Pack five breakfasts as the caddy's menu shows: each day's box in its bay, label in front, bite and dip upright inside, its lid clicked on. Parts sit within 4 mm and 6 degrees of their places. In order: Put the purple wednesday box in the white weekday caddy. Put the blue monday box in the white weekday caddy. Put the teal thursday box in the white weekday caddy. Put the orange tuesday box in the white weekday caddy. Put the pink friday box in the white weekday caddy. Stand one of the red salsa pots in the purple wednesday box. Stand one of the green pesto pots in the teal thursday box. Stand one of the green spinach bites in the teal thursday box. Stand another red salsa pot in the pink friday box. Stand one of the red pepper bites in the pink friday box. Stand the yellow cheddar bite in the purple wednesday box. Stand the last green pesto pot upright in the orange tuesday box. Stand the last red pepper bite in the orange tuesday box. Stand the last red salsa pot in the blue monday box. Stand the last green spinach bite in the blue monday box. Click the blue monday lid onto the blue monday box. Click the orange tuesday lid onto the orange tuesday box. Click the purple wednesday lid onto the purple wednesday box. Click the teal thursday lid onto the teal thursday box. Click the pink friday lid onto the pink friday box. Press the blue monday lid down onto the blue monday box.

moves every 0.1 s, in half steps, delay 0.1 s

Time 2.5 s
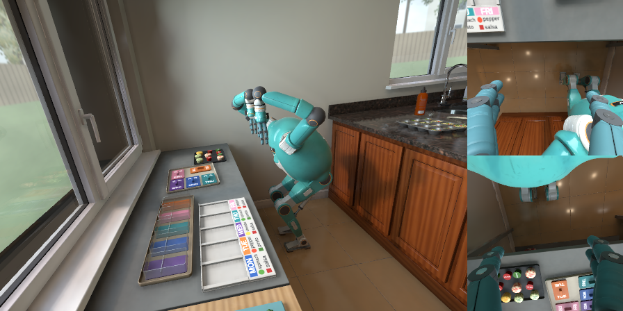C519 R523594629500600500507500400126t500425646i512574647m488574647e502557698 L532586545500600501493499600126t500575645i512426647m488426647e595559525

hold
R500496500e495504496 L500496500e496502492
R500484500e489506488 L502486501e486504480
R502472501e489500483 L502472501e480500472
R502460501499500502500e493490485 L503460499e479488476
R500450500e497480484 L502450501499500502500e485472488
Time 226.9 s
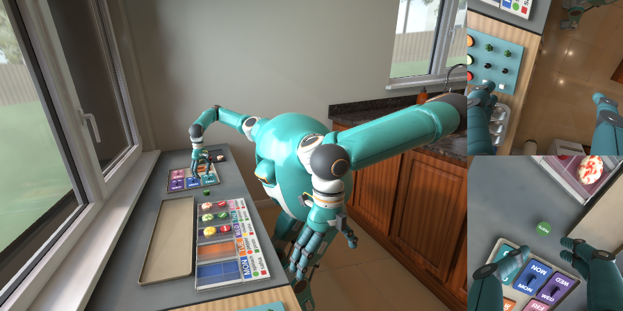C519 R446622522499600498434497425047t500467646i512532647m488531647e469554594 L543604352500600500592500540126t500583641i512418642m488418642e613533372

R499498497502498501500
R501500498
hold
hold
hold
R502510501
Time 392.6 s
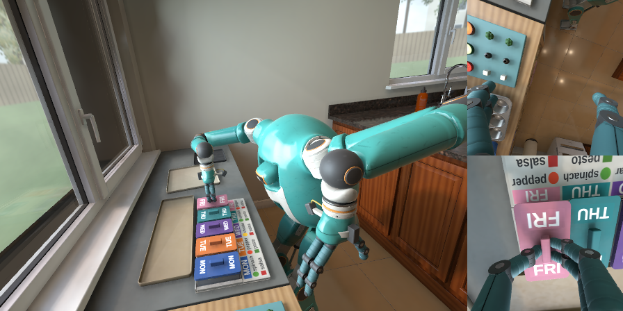C519 R462635478501600498510498400009t500488644i512514647m488514646e447586552 L545604343500600500592500540126t500583641i512418642m488418642e615533363

R500514500
Rm500490497
R499508502500500500500
hold
hold
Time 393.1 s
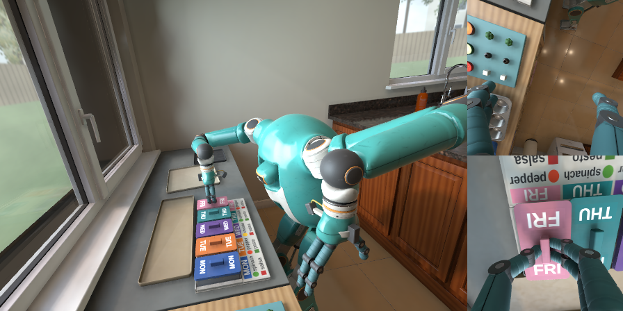C519 R462636478501600497510497401009t500488645i512513646m488513646e448586553 L545604343500600500592500540126t500583641i512418642m488418642e615533363

R500512500
R500518500
R499522502
R499528502t500514494m500489496
R499534502
R499538502
R499538502
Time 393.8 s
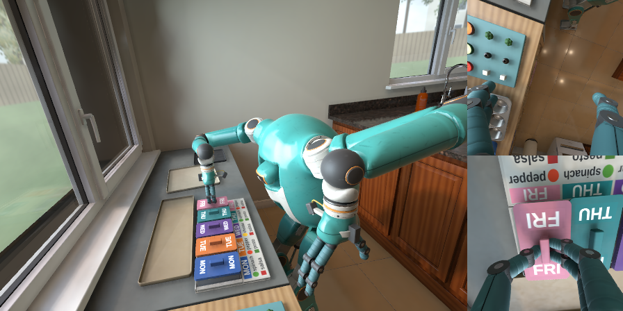C519 R462636478500600497510497401009t500487644i512512645m488513645e448587553 L546604343500600500592500540126t500583641i512418642m488418642e615533363

hold
hold
R499530502
R499524502
R499514502
R499504502
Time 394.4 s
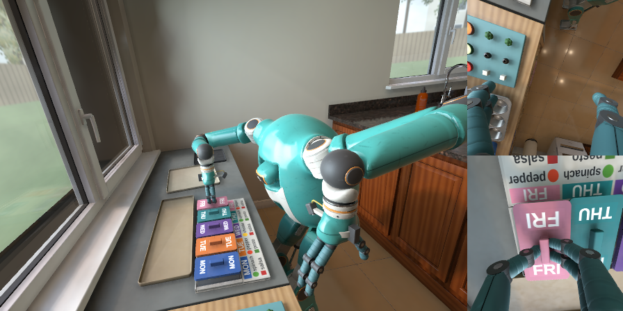C519 R462636478501600498510498401009t500487644i512512645m488513645e448587553 L545604343500600500592500540126t500583641i512418642m488418642e615533363

R499498502
R499494502
R499494502
R500496500
R500498500i500488495
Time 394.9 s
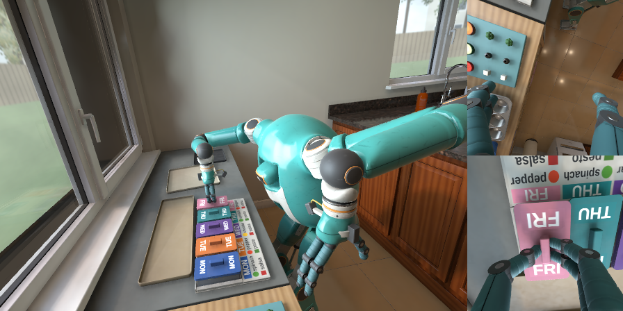C519 R462635478501600498510498401009t500487645i512513646m488513646e448586553 L545604343500600500592500540126t500583641i512418642m488418642e615533363

hold
hold
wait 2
R500490506
R497480516
R488484545500498500500
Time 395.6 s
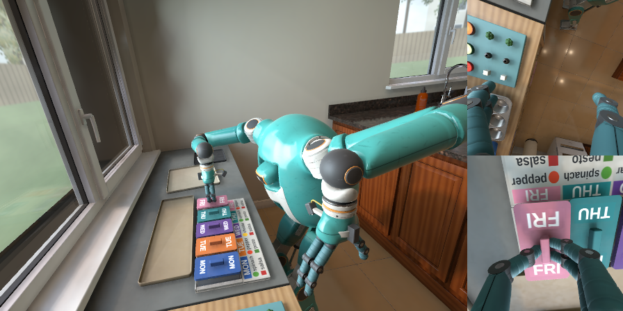C519 R461633479501600498510498401009t500487645i512513646m488513646e448584554 L545604343500600500592500540126t500583641i512418642m488418642e615533363

R485492575500496500500
R495498591
R507500586500498500500
R515502561502498501500
R515502532
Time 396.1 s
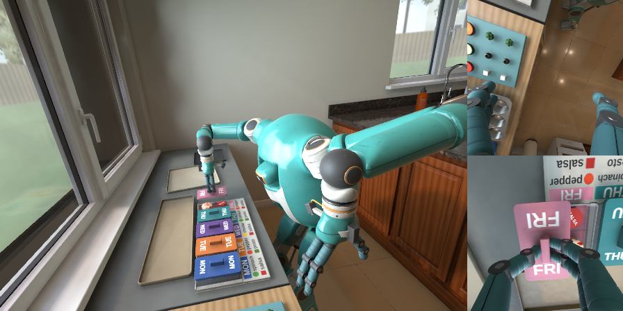C519 R461631499500600498512497401009t500487645i512513646m488513646e460574576 L545604343500600500592500540126t500583641i512418642m488418642e615533363

R511502512
R505502506
hold
hold
R500500500
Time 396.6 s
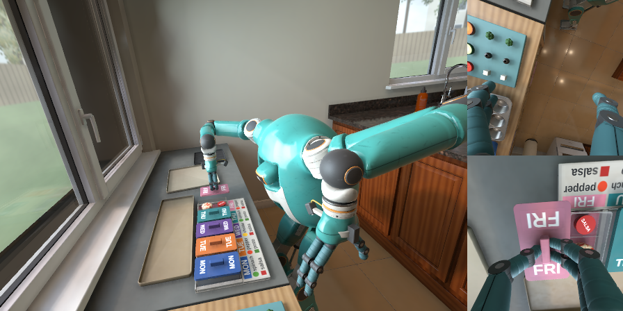C519 R463632502500600498512498401009t500487645i512513646m488513646e461573578 L545604343500600500592500540126t500583641i512418642m488418642e615533363

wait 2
R499500489
R499500475
R498500453498500499500
R495500436498502499500
R494500425
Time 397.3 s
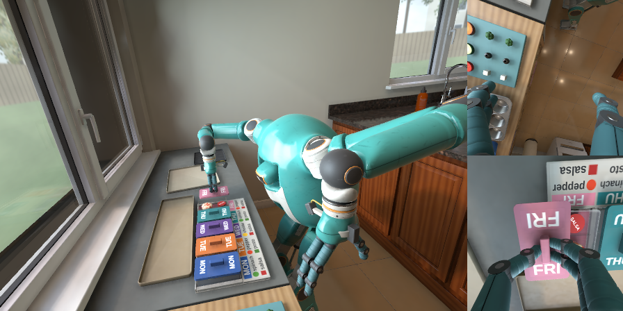C519 R462632493501600498512497401009t500487645i512513646m488513646e454579569 L545604343500600500592500540126t500583641i512418642m488418642e615533363

R494500425500502500500
R494506438e472518433
R495512455499502502500
R499514475498502501500
R500516492
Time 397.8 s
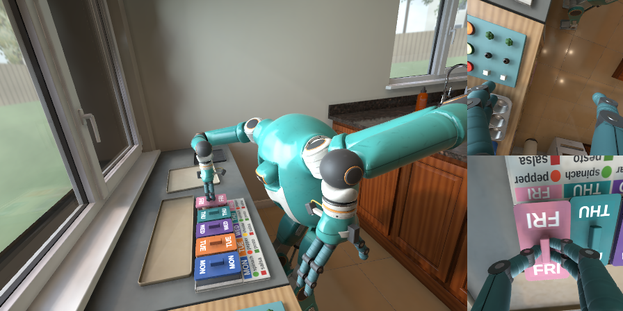C519 R461634478500600498510498401009t500487645i512513646m488513646e448585553 L545604343500600500592500540126t500583641i512418642m488418642e615533363

R500516500
R499514502
R500508500
hold
hold
R499512502
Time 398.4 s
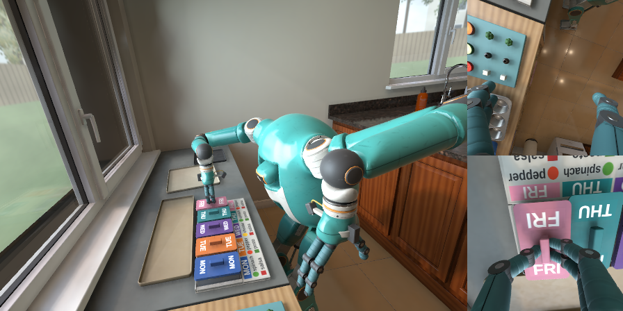C519 R461636478500600497510497401009t500487645i512512646m488513646e448586553 L545604343500600500592500540126t500583641i512418642m488418642e615533363

R499516502
R499522502
R500528500
R500534500
R499536502
R499538502
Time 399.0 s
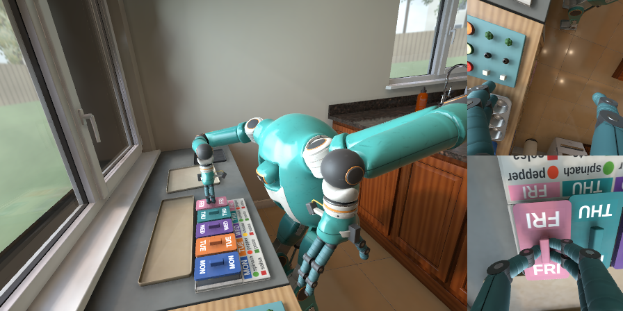C519 R461636478499600497510497401009t500487644i512512645m488513645e448586553 L546604343500600500592500540126t500583641i512418642m488418642e615532363

hold
hold
R496502499500500500500 L496500499
hold
hold
hold
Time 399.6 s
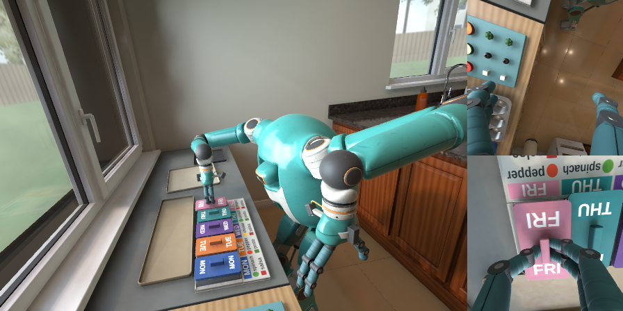C519 R460636477499600497510497401009t500487644i512513646m488513646e448586553 L545604343500600500592500540126t500583641i512418642m488418642e615533363

L500500500
R501502502
R503500503
R503496503501500498500
R503494503
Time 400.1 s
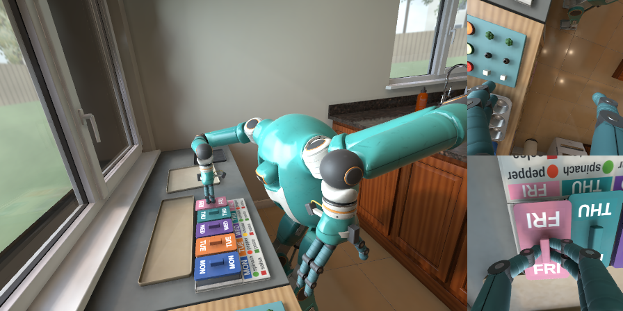C519 R461635478500600497510497401009t500487645i512513646m488513646e448586553 L545604343500600500592500540126t500583641i512418642m488418642e615533363

R501494502
R501496502502500501500
hold
hold
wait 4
R503500505501500498500
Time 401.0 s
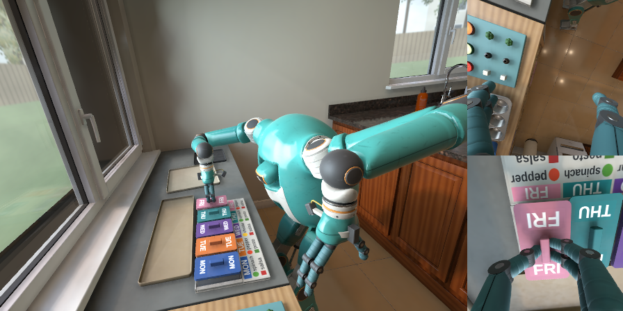C519 R461634478500600498510498401009t500487645i512513646m488513646e448585553 L545604343500600500592500540126t500583641i512418642m488418642e615533363

R503500509
R503504509
R502508507
R501510502
R500510500
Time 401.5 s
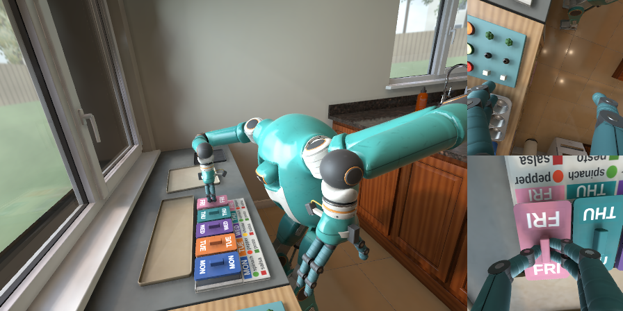C519 R462636480501600498510498401009t500487645i512513646m488513646e449586555 L545604343500600500592500540126t500583641i512418642m488418642e615533363

R500508500
hold
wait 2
R500504500
R500510500
R500514500
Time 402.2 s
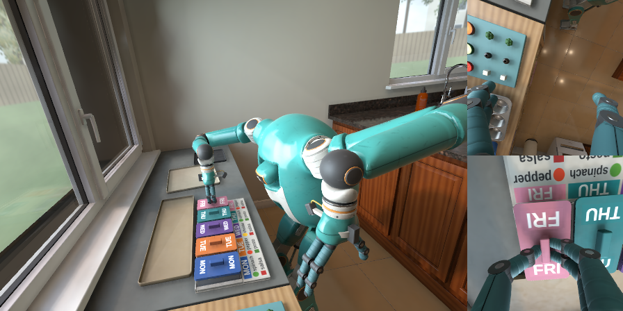C519 R461637480500600498510498401009t500487644i512513646m488513646e449586555 L545604343500600500592500540126t500583641i512418642m488418642e615533363

R500520500
R500524500
R500526500
R500528500
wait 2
R499518502
R499508502
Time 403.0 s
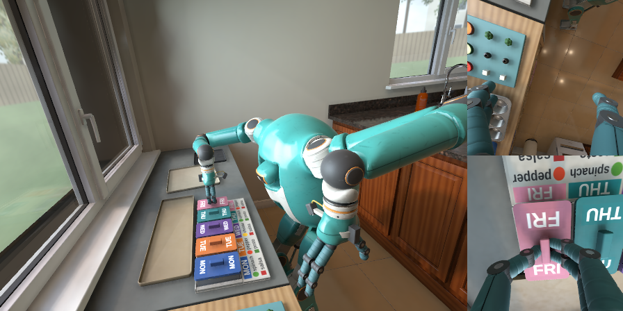C519 R462637480500600498510498401009t500487644i512513646m488513646e449587555 L545604343500600500592500540126t500583641i512418642m488418642e614533363

R499502502
R501496502
R499494502
R500494500
hold
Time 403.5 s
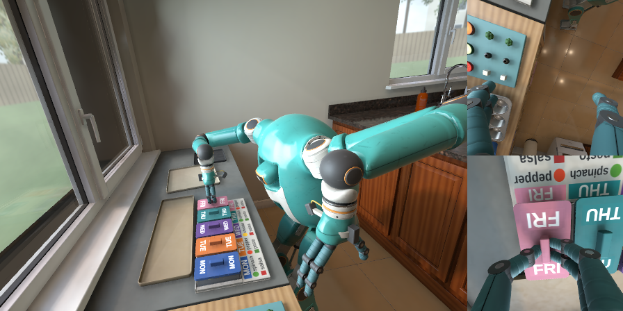C519 R461637480501600498510498401009t500487645i512513646m488513646e449586555 L545604343500600500592500540126t500583641i512418642m488418642e615533363

hold
R500498500
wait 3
R500504500
R500508500t500511495i500491497m500492497
Rt500504499i500497499m500497499
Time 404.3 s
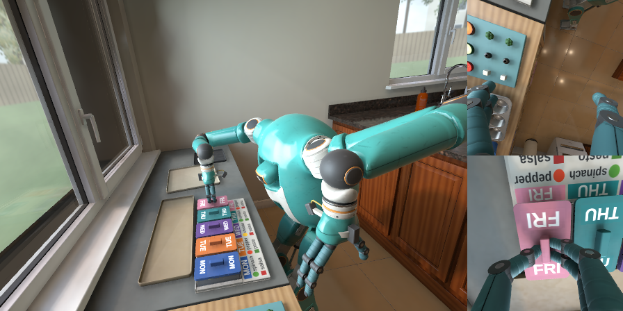C519 R462637480501600498510498401009t500487645i512513646m488513646e449587555 L545604343500600500592500540126t500583641i512418642m488418642e615533363

Rt500499500i500501500m500501500
Rt500498500i500502500m500502500
Rt500497500i500503500m500503500
Rt500496500i500504500m500504500
Rt500488500i500509500m500509500
Rt500487500
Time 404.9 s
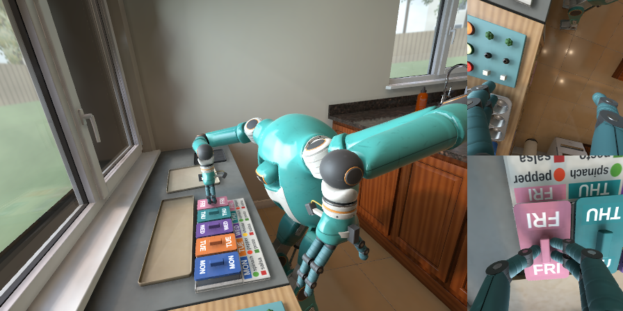C519 R462637480501600498510498401017t500483645i512517646m488517646e449587555 L545604343500600500592500540126t500583641i512418642m488418642e615533363

Rt500487500i500506500
Rt500491500i500503500
Ri500502500
Rt500497501
Rt500499501
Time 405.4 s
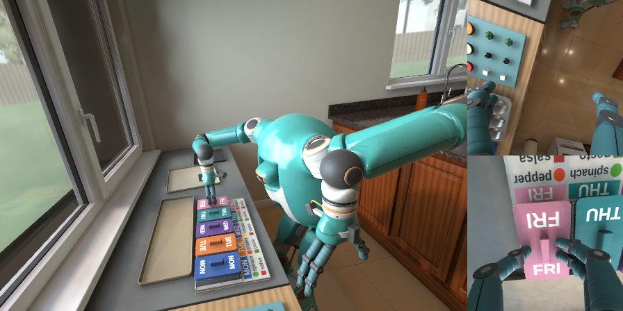C519 R462637480501600498510498401039t500469645i512525646m488524646e449587555 L545604343500600500592500540126t500583641i512418642m488418642e615533363

Rt500501501
Rt500502501
R500500500t500503501
R500490500
R500476500t500504500
R500450500
R502432492
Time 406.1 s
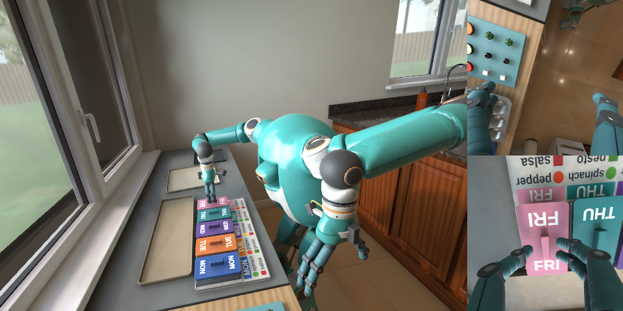C519 R462631480501600498510498401035t500473646i512525646m488524646e448583555 L545604343500600500592500540126t500583641i512418642m488418642e615533363

R505436457
R510454419e469464409
R512480393500500500500e472472385
R514496379e482494373
R518506374
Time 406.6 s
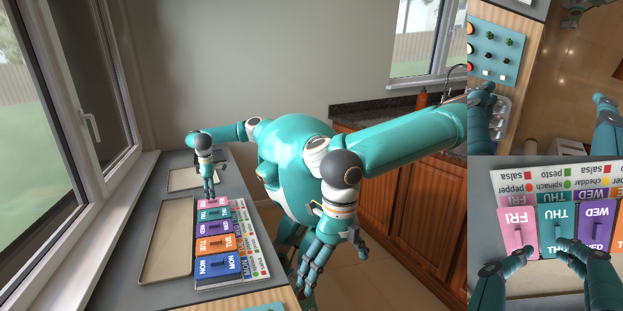C519 R464621458501600498510498401034t500473646i512525646m488524646e442577529 L545604343501600500592499540126t500583641i512418642m488418642e614532363

R516506371
R516506373498498499500
R516508373
R516508371
R516508371
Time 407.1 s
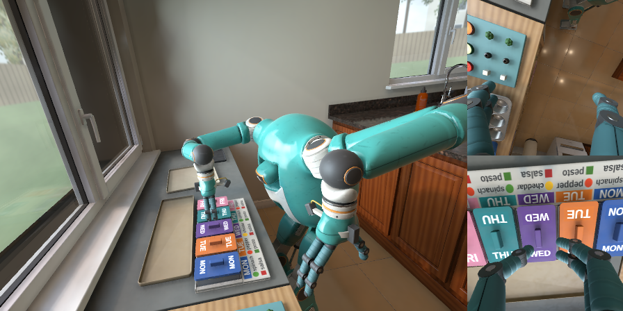C519 R469623423501600499511498401034t500473646i512525646m488524646e447577495 L545604343500600500592500540126t500583641i512418642m488418642e615533363

R516506373
R517508377498500499500
R514508391
R510506411
R505504441
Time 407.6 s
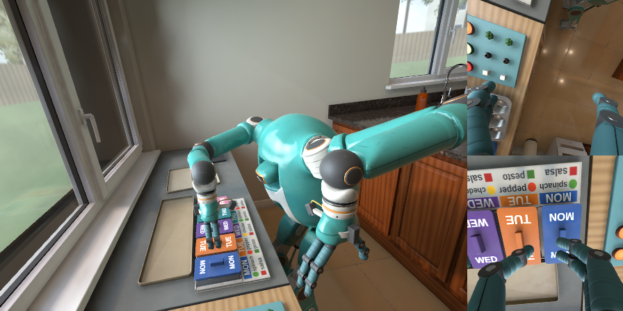C519 R473625393501600499511499401034t500473646i512525646m488524646e465574467 L545604343500600500592500540126t500583641i512418642m488418642e614532363

R502502467
R499500483
R500500492
hold
hold
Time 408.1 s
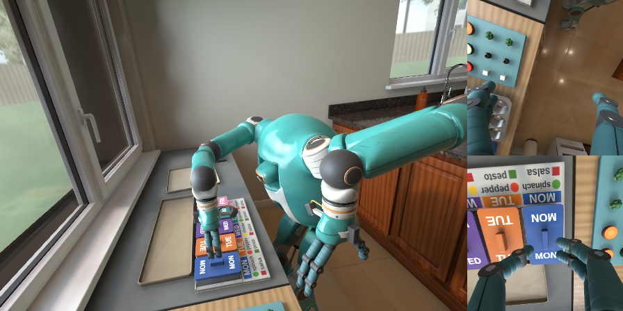C519 R473625388500600498511498401034t500473646i512525646m488524646e469573463 L545604343500600500592500540126t500583641i512418642m488418642e615533363

R498500499
hold
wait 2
R500508500
R500518500
R500530500
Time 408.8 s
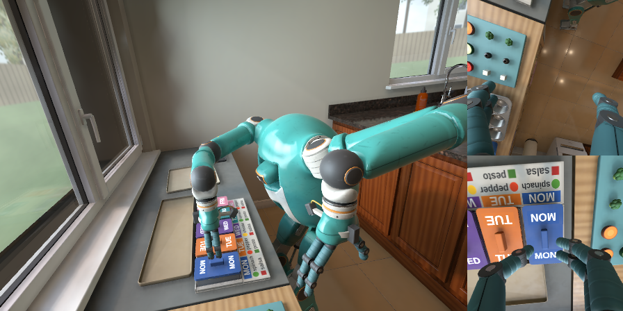C519 R473626387500600498511498401034t500473646i512525646m488524646e469574463 L545604343500600500592500540126t500583641i512418642m488418642e615533363

R500538500e499514502
R501536498
R500530500
R500524500
R500518500
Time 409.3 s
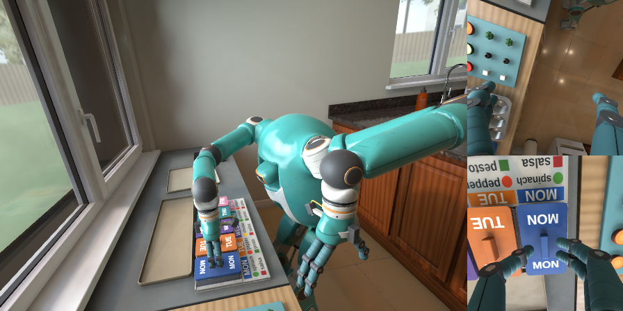C519 R473635387500600498511498401034t500473646i512525646m488524646e470578464 L545604343500600500592500540126t500583641i512418642m488418642e615533363

R500510500
hold
Rt500505499i500496500m500497500
Rt500506499i500495500m500496500
Rm500496500
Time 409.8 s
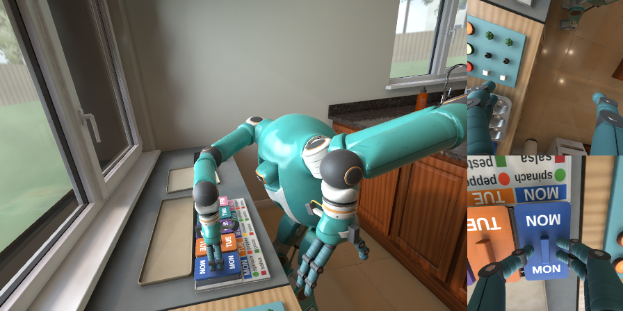C519 R473637387500600498511498401031t500475646i512524646m488523646e470578464 L545604343500600500592500540126t500583641i512418642m488418642e615533363

Rt500505500i500495500m500496500
Rt500504500i500495500m500496500
Rt500504500i500495500m500496500
Rt500504500i500495500m500496500
Rt500504500i500495500m500496500
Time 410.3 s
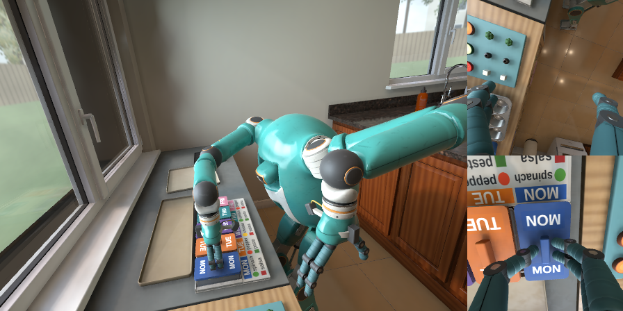C519 R473637387500600498511498401018t500482645i512516646m488518646e470579464 L545604343500600500592500540126t500583641i512418642m488418642e615533363

Rt500504500i500495500m500496500
Rt500504500i500495500m500496500
Rt500499500i500500499m500496500
R500500500t500503499i500497499m500499500
Rt500509497i500492497m500494498
Rt500515494i500488496m500490496
Rt500516493i500487495m500489495
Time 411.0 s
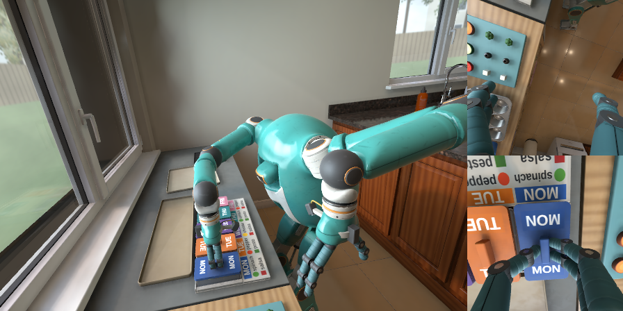C519 R473637387500600498511498401009t500487645i512512647m488513646e470579464 L545604343500600500592500540126t500583641i512418642m488418642e615533363

Rt500516493i500486495m500488495
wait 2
R501498498
R502496499500498500500
R503498497
R502502499
hold
R500500500
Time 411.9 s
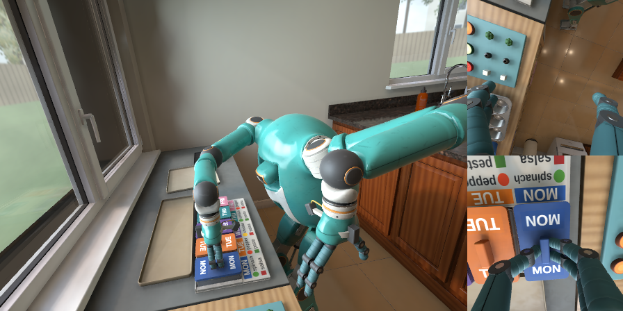C519 R473637387500600498512498401009t500487645i512512647m488513646e470579463 L545604343500600500592500540126t500583641i512418642m488418642e615533363

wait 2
Rt500508497i500493498m500494498
Rt500501500i500499500m500499500
Rt500498500i500501500m500502500
Rt500497500i500503500m500503500
Rt500497499i500504499m500504499
Rt500492500i500509500m500508500
Rt500490500i500510500m500509500
Rt500492500i500508500
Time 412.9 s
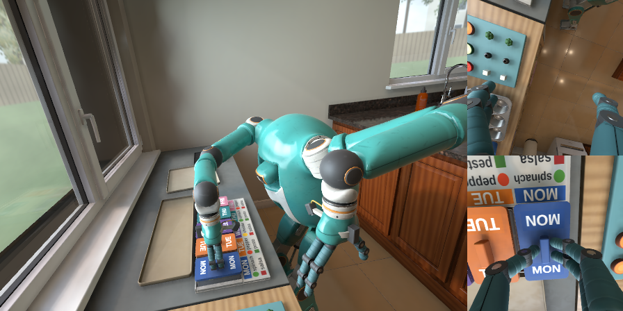C519 R473637387500600498512498401022t500480645i512519647m488519646e470578463 L545604343500600500592500540126t500583641i512418642m488418642e615533363

Rt500495500
Rm500502500
hold
hold
R500488500
R500472500
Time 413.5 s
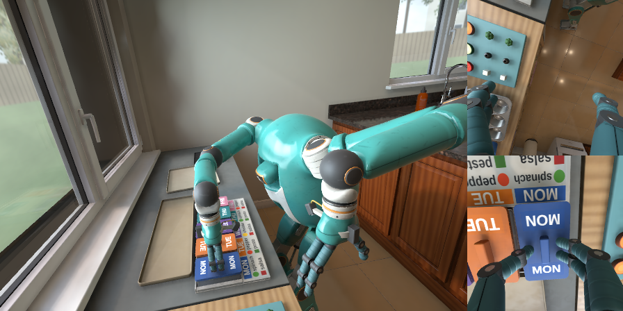C519 R473637387500600498512498401034t500474645i512525647m488525646e470578463 L545604343500600500592500540126t500583641i512418642m488418642e615533363

R500446500502498501500
R498430508t500496500i500504500m500505500
R492432539502500501500t500488500i500513500m500513500
R485448575t500480500i500521500m500521500e435482562
R477468602t500476500i500524500m500524500
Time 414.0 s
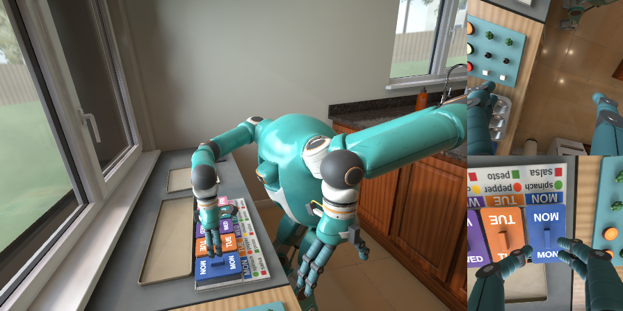C519 R473621392500600499512499401048t500467646i512532647m488532647e462571470 L545604342500600500592500540126t500583641i512418642m488418642e615533363

R475486616
R476496620e433506603
R476496618502500501500e442486608
R478496621e453486611
R477498623502500499500e464498612
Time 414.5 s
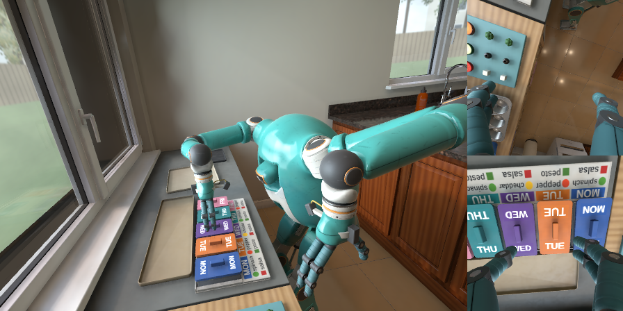C519 R466618424499600498512499401089t500446646i512552647m488553647e445570499 L545604343500600500592500540126t500583641i512418642m488418642e615533363

R475498622e473502615
R476498620
R476496618
R478498621
R478496621502500501500
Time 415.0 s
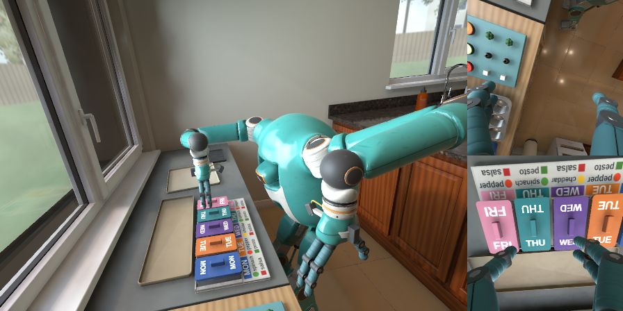C519 R460616457500600499512499401090t500446646i512552647m488553647e441571533 L545604343500600500592500540126t500583641i512418642m488418642e615532363

R476496618
R477496616
R477496616
R478494619e565460622
R483494618e579454618
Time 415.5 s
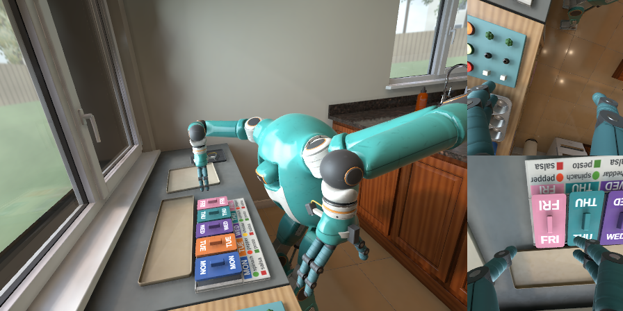C519 R454615489500600499512499401090t500446646i512552647m488553647e454564568 L545604343500600500592500540126t500583641i512418642m488418642e615532363

R487492619e594450610
R490492620e610434598
R497488620
R504488618502500499500
R510484618
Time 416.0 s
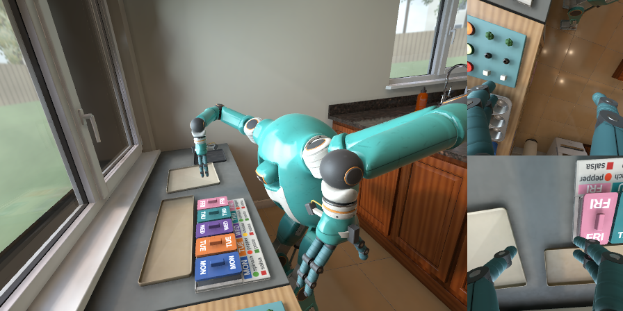C519 R452613523500600499512499401090t500446646i512552647m488553647e485544592 L545604343500600500592500540126t500583641i512418642m488418642e615533363

R514484617e637410517
R519482617e629436508
R524480614e619456501
R523482601e600470495
R520486584
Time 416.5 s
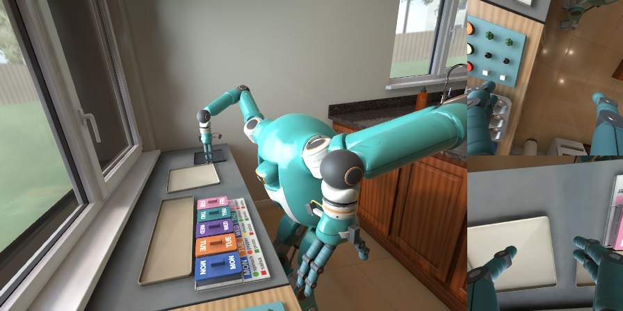C519 R457608554500600499512499401090t500446646i512552647m488553647e519527594 L545604343500600500592500540126t500583641i512418642m488418642e615533363

R514490557
R508492536
R505498518
R503500505500500500500
hold
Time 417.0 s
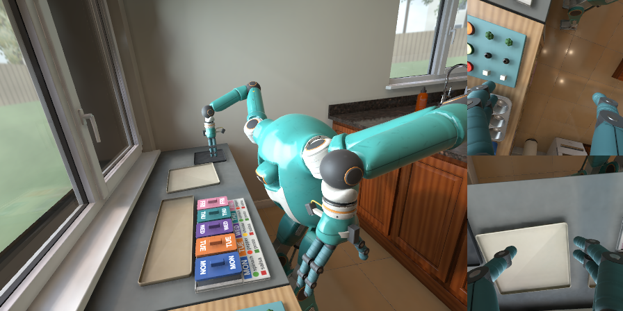C519 R460606566500600500512500401090t500446646i512552647m488553647e527525593 L545604343500600500592500540126t500583641i512418642m488418642e615533363

hold
hold
hold
hold
hold
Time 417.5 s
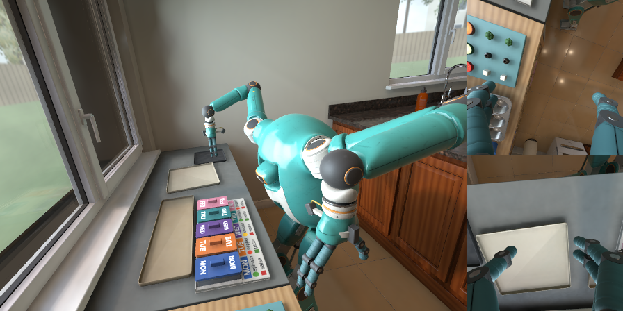C519 R460606566500600500512500401090t500446646i512552647m488553647e527525593 L545604343500600500592500540126t500583641i512418642m488418642e615533363

hold
hold
hold
hold
hold
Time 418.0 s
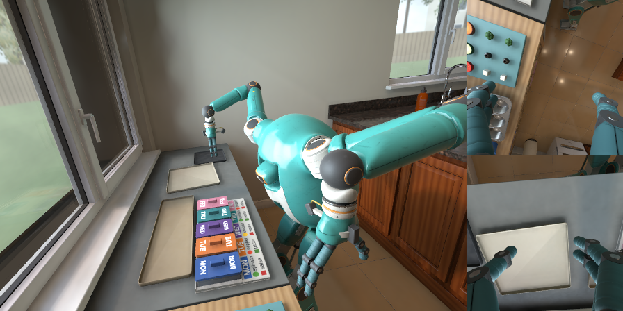C519 R460606566500600500512500401090t500446646i512552647m488553647e526525593 L545604343500600500592500540126t500583641i512418642m488418642e615533363

done
